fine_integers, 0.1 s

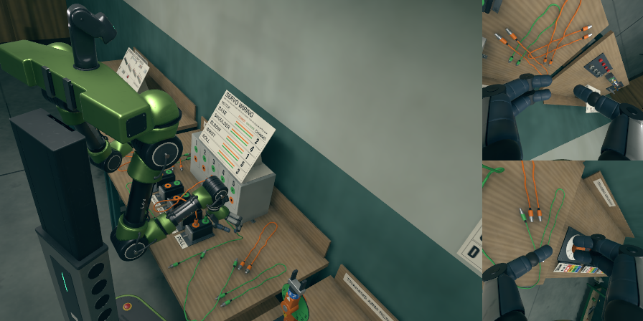R 349 -362 266, 29 -56 -77, 15 -77 62, 28, tips 0 -23 130, 12 22 130, -12 22 130. L 572 421 344, 33 41 -85, -37 88 29, 30, tips 0 24 129, 12 -23 131, -12 -23 131. Base. Camera -517 -889 1359, 69 43 -59, 59 -80 11
34853,-36159,26564,24577,3203,3036,2772,0,-2274,12989,1152,2211,13049,-1151,2206,13030,57207,42116,34382,-4273,26506,5190,2964,0,2386,12927,1151,-2259,13053,-1151,-2317,13079,0,0,0

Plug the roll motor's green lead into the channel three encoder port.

31207,-29584,22640,26791,1060,1534,2750,0,-2284,13011,1151,2200,13104,-1151,2141,13045,57208,42102,34397,-4268,26504,5197,3003,0,2382,12933,1152,-2285,13065,-1152,-2330,13089,10,-5,0
